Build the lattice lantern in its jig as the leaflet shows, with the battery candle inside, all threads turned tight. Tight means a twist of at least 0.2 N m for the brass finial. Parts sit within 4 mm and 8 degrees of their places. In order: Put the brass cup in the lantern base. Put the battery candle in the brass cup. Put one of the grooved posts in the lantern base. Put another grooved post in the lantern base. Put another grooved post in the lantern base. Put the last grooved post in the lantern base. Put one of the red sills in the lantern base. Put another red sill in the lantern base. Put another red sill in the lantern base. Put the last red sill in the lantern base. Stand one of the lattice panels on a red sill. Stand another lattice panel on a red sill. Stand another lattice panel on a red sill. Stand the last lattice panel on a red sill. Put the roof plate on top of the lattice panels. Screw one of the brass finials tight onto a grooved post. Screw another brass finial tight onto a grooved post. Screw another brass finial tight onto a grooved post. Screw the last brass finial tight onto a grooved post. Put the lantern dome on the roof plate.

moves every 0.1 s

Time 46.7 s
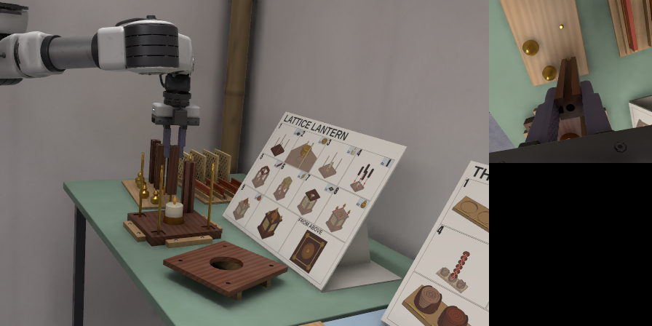C513 R463574581500600501593499538024e460507492

R501464500
R502457498
R503453495
R507455488
R511460478500499500500e489490483
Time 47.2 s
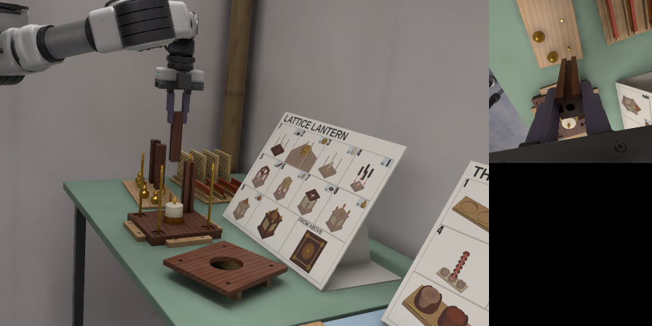C513 R464553580500600501593499538024e456496489

R515468469500498500500e486495476
R519476462500497501500
R521482458499497500500
R521484457499497500500
R520485458
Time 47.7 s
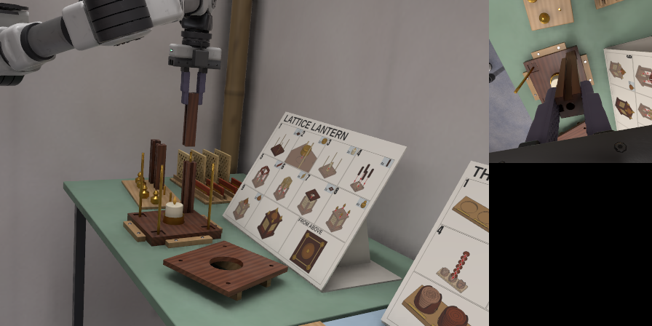C513 R475538559500600500590500543023e448496474

R521485458500498500500
R521486457500497500500e479492479
R521487456500497500500e477486481
R519495460499498500500e482494484
R517510465499498500500
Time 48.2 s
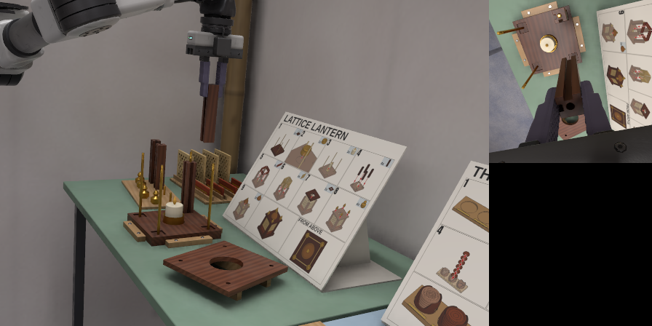C513 R486531536500600501588500547023e438493463

R513520476
R507521488
R501515496
hold
R500501500
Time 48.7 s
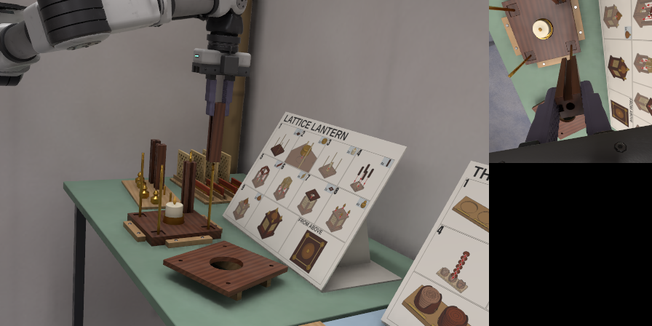C513 R490540529500600500588500548023e436498459

hold
hold
R500501501500499499500
R501503501
R500505501500499499500
R500506501
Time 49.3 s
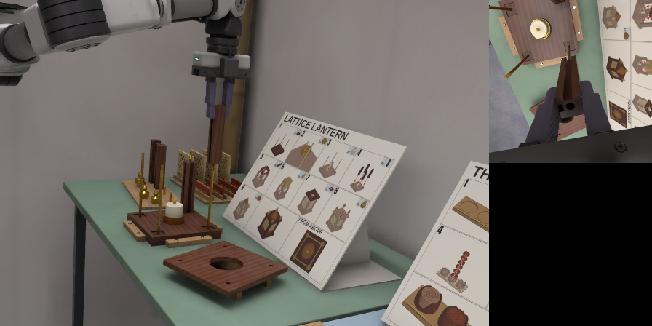C513 R490541529501600500587499549023e436499459

R500510500
R500515500
R500522500
R500529500
R500536501
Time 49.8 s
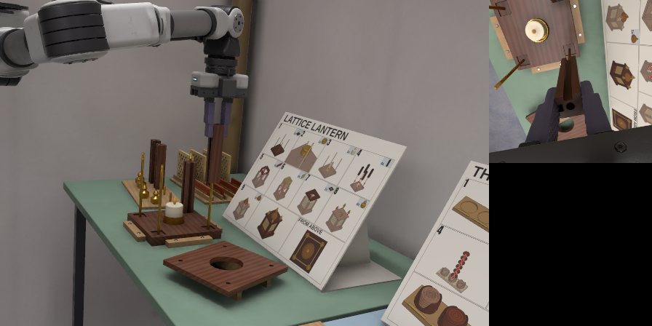C513 R490553529501600500587499549024e436504458

R500539501
R500540500
R500539500
R500535500
R500530501
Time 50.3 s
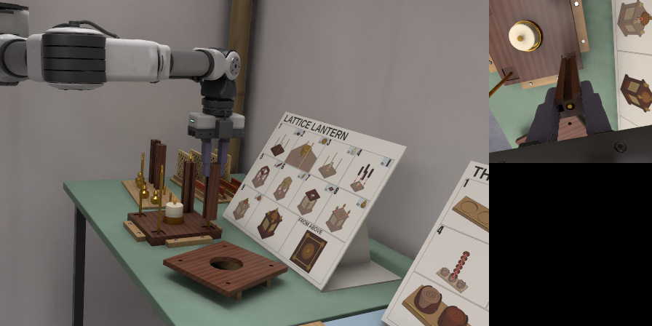C513 R490574529501600500587499549023e437514457

R500521501
R500514500
R500507500
hold
hold
R501501500
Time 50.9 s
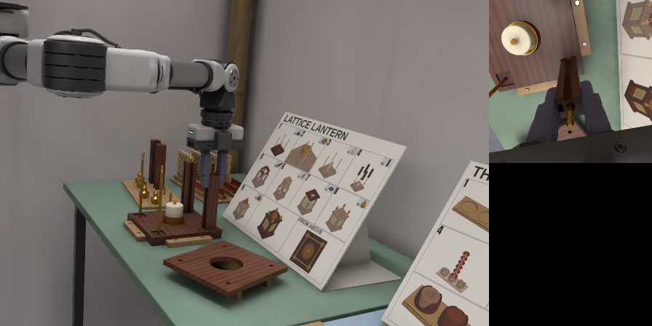C513 R490578529501600500587499549024e437517457

hold
hold
hold
R500500500
hold
hold
hold
R500500500500500500516
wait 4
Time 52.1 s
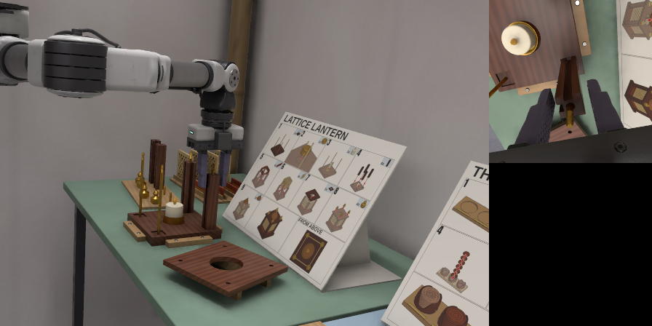C513 R490578529501600500587499549040e437517457

hold
R500498500
R500489500
R500478501
R498467504501500500500
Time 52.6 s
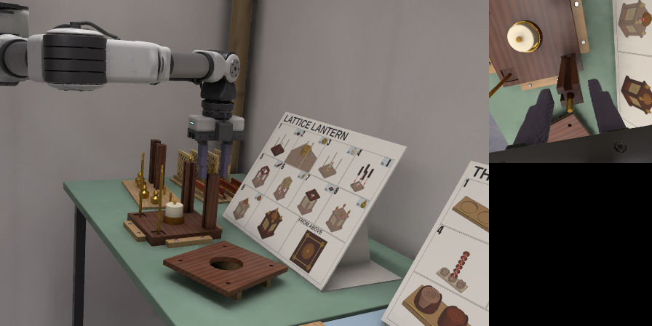C513 R490572530501600500587499549039e437514457

R495461510
R489465523501501501500
R484475537502502502500
R480488545503502502500
R479497547503501502500
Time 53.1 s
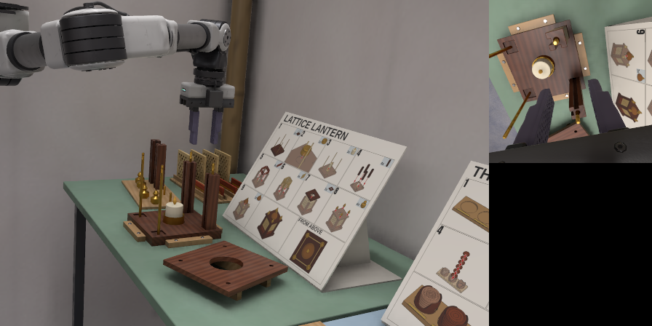C513 R482558547499600504588499547039e442506463

R478500548503501502500
R478501549503502502500
R478502549503502501500
R478502549503502501500
R478501549503502502500
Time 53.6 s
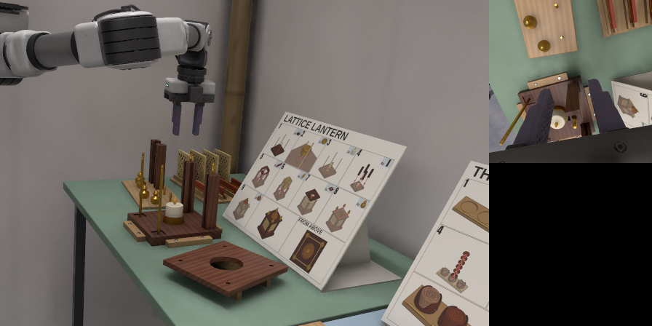C513 R469559574497600509590499544039e453505478

R478501549503502502500
R478501549503502501500
R478501548503501501500
R478501548503501502500
R478501548504502502500
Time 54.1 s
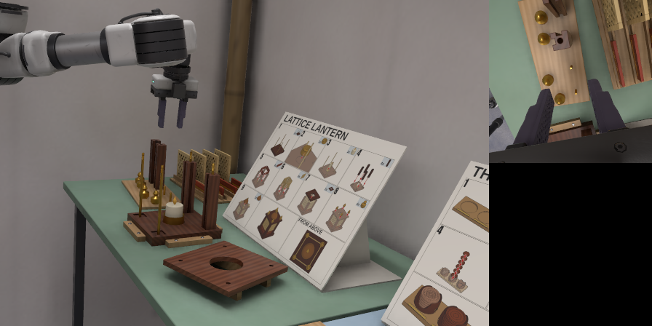C513 R456559600493599514591500541039e462505500

R478502549504502501500
R479505547503502501500
R481514542503501501500
R485522534503501501500
R491523521
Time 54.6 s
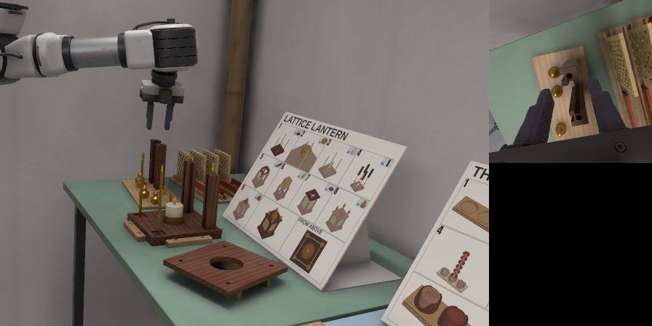C513 R446566622492598519592500539039e465507521

R496519509
R499511502
hold
hold
hold
R500511500500501500500
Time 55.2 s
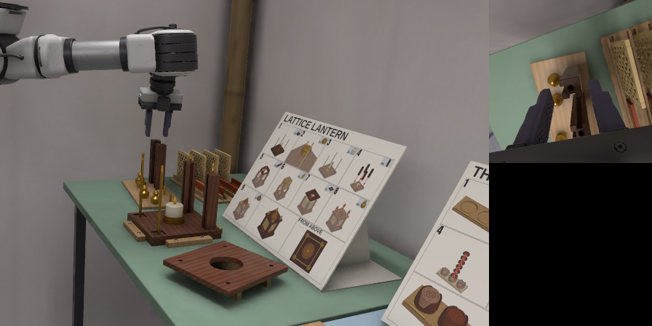C513 R446570623492598519592500538039e466510523

R500522500
R499524500
R500520500
R500511500
R500504500
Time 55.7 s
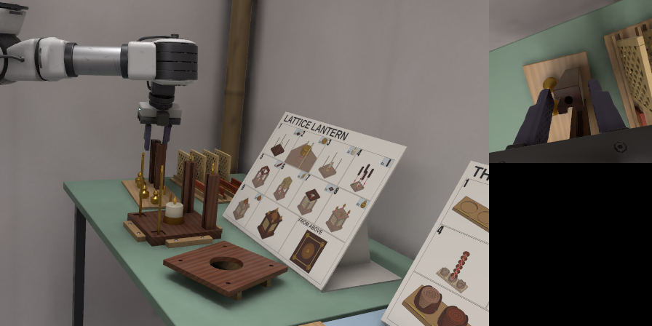C513 R446580623492598519593500538039e466515524

hold
hold
R500499500500500500460
hold
hold
hold
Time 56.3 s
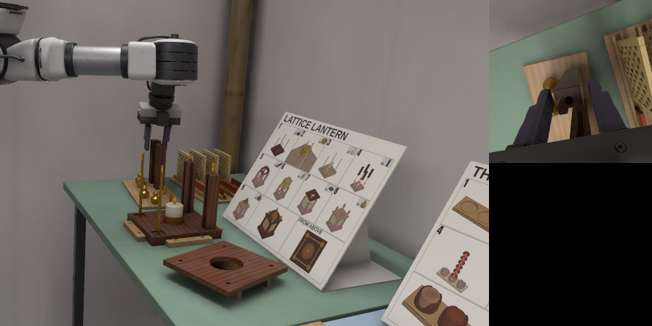C513 R446580623492598519593500538039e466515524

hold
hold
R500499500
R500493500e500501500
R500486500
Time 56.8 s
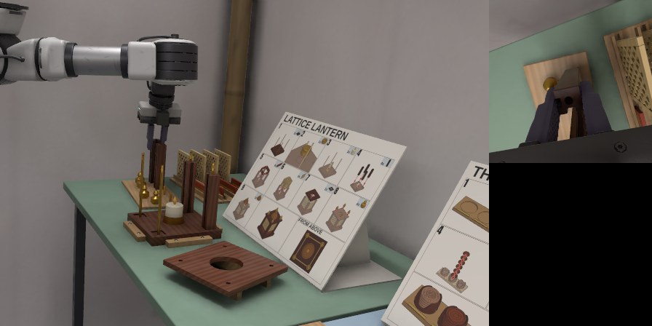C513 R446579623492598519593500538023e466515524

R500481500
R501475500
R501466500
R501457500
R500451497500498500500
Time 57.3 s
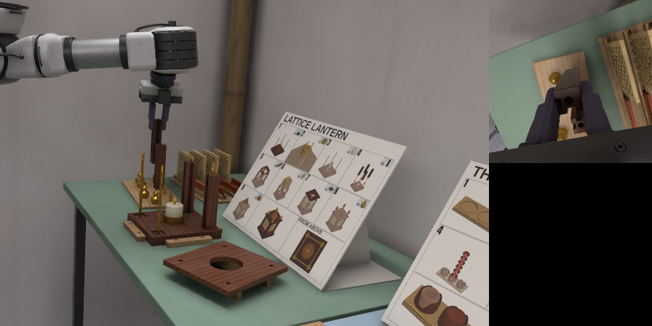C513 R446563623492598520593500538023e466507523

R500450492500495500500
R501458482500490500500
R501467474499485500500
R501478470499482500500
R501486470500482501500
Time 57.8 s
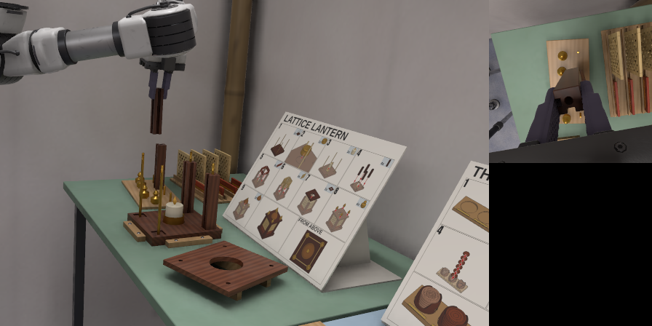C513 R446542613489598517582500557023e464500515

R501491470500482501500
R501493470500482500500
R501494470500482500500
R500494469499481500500
R501494469499482500500
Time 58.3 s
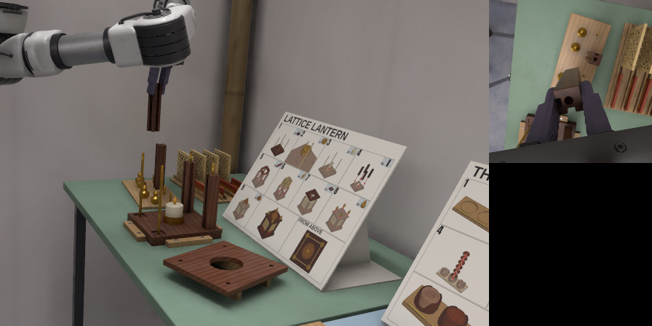C513 R447538598484598513561500579023e463504502

R501494470500482500500
R501494470500482500500e492498477
R501494469500482500500e489490476
R501494469499482500500e487486475
R501494469499482501500e484480476
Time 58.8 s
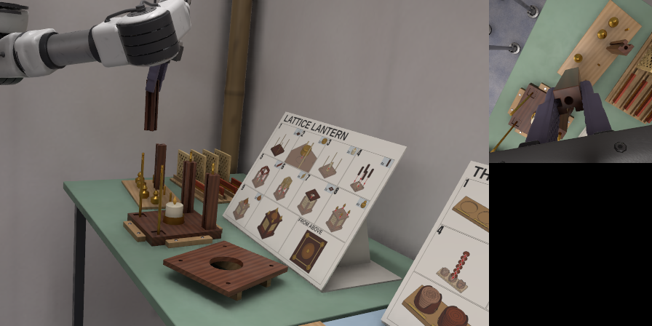C513 R447535581481598507531500595023e458502489

R502494469500482501500e482481474
R502493469500482500500e482484476
R501493469500482500500e483487479
R501494470500482500500e482488478
R502494469500482500500e482490480
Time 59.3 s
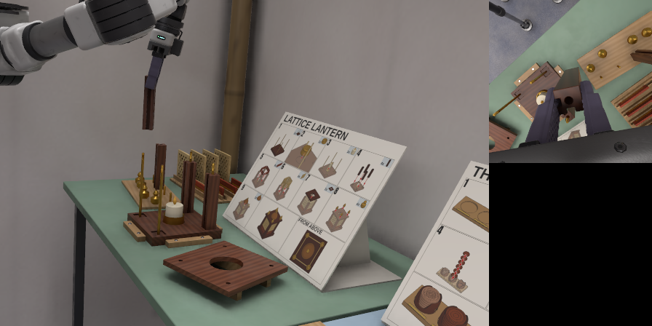C513 R449531562479598499494500600023e448494476

R502494469499482500500e485496482
R502496469499481500500e483494482
R502500470500482500500e482495482
R501509471500483500500e480496480
R501518474500484500500e483503481
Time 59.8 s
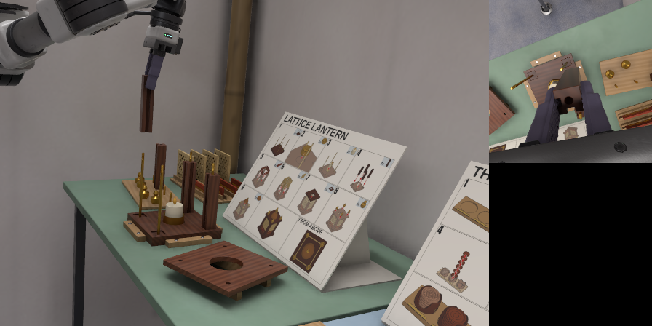C513 R450531546481598492461500592023e439492465

R501522483500489500500e491509487
R500520492500495500500
R500512498
R500504500
hold
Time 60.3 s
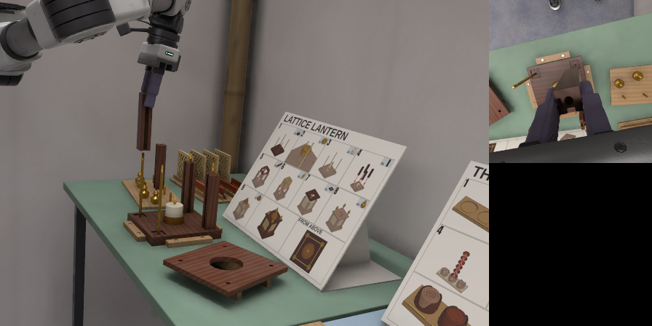C513 R450540541482598490451500587023e437495461

hold
R501502500e498496500
R501505500e496492500
R500506500e496491500
R500506500e496492500
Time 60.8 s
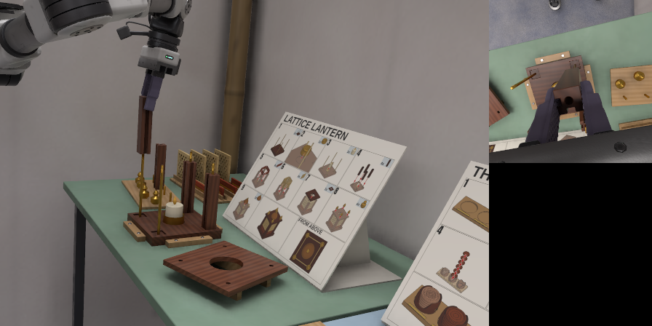C513 R450542541482598490451500587023e436493461

R500510500e499498501
R500514500e501504499
R500522501e503509499
R500530500e504513499
R500536500e505517498
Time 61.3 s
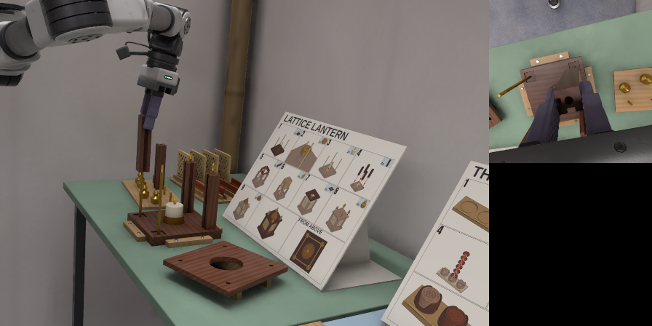C513 R451554541482598490452500587023e436496460

R500538501e506518499
R500539501e506519499
R500539501e506518500
R500535501
R500530500
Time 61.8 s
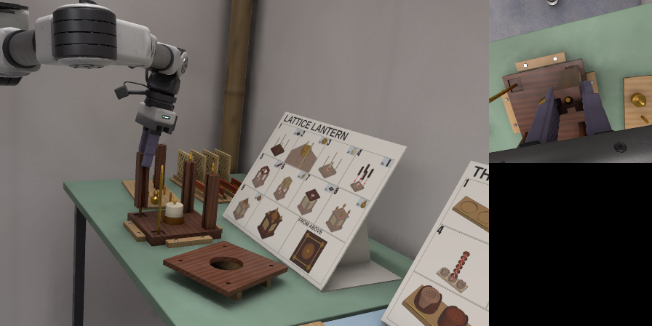C513 R451574541482598490451500587023e440505461

R500522500
R500514500
R500506500
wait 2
R500500500
hold
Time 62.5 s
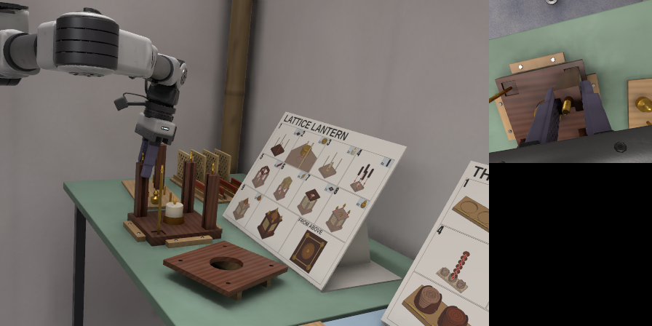C513 R451579541482598490452500587023e440508461

hold
hold
R500500500500500500517
hold
hold
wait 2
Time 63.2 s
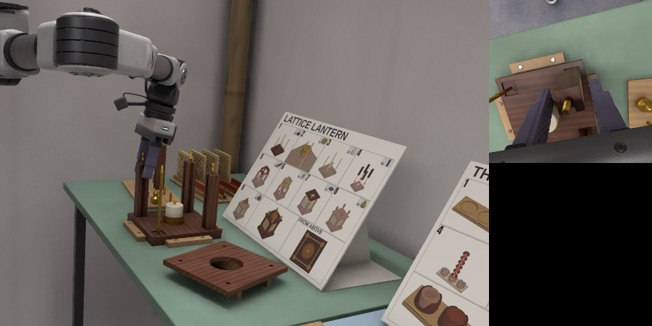C513 R451579541482598490452500587040e440508461

hold
R500497500
R500487500
R500475500
R500463501
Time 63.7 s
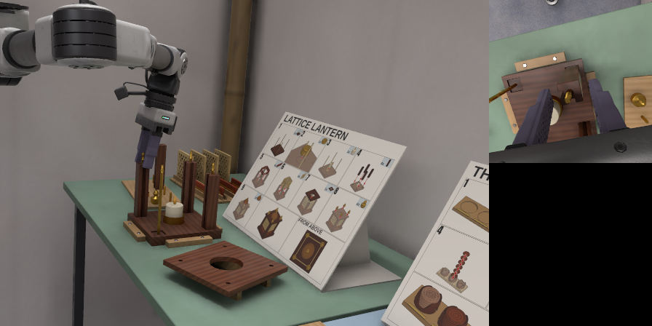C513 R451571541482598490451500587040e440506460

R501457508
R501459523501501499500
R501469537502502498500
R502485548502503497500
R502498555502503496500
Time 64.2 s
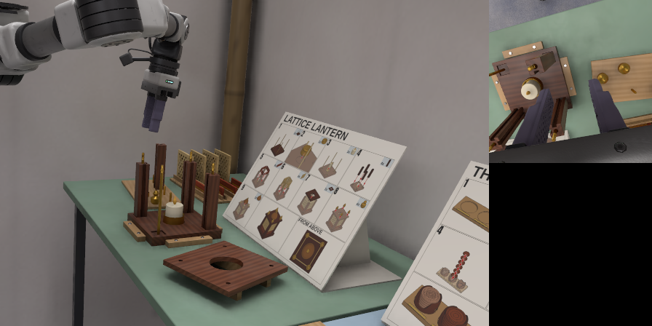C513 R451555556485599492454500589040e446496471

R502504557502502495500e529492548
R502505556502502495500e525492549
R502505556503503495500e521494549
R502505557503503496500
R502506556502503495500
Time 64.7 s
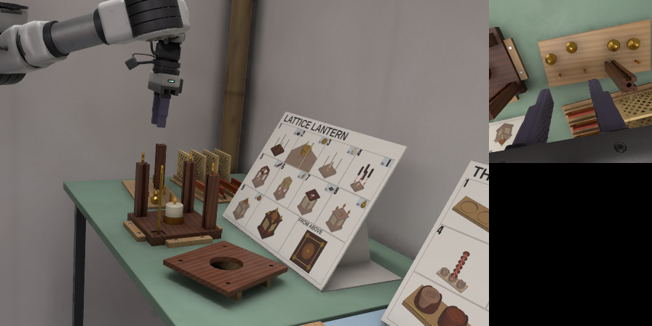C513 R451557590494600497459500591040e459493499

R501510554502502495500
R501519549502502496500
R502525538502502497500
R502526522
R501521508
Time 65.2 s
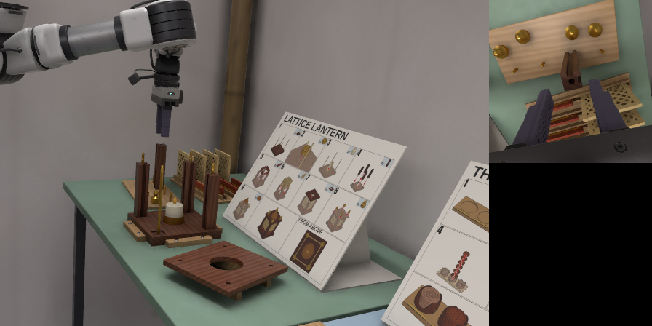C513 R452568610499600499461500592040e463497521

R500511502501500499500
hold
hold
R500512500
R499523500
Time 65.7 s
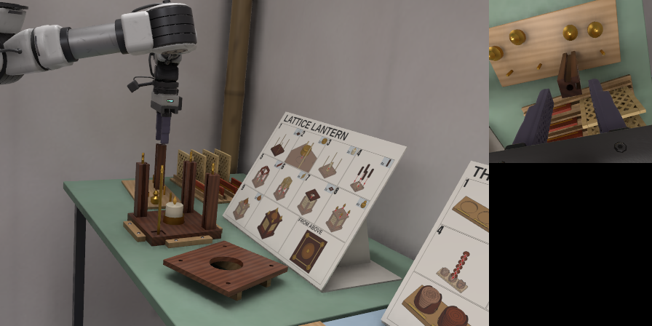C513 R452572610500600500461500592040e464499522

R499526500
R500522500
R500513499
hold
hold
hold
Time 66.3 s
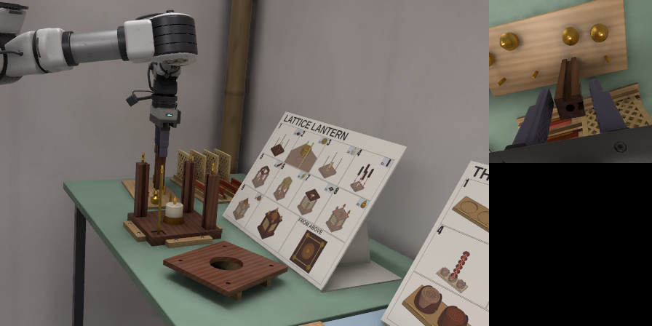C513 R451581609500600500461500592040e465503523

R500500500500501500460
hold
R500500500500500500500
hold
hold
